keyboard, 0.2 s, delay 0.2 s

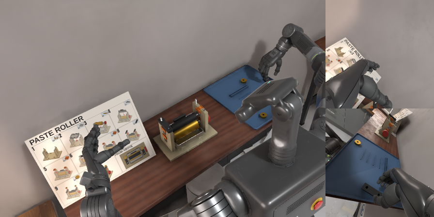R 434 940 1152, 7 100 2, -94 7 -34, 34, tips 15 22 125, 21 72 126, 4 71 125, -12 72 122, -28 74 109. L -232 641 569, 52 -6 85, 86 3 -52, 96, tips 15 12 123, 21 -106 124, 4 -106 125, -13 -107 122, -28 -104 102. Base. Camera 1002, -8 69 72, 99 11 0

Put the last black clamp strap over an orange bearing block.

R> a1 f8 x1
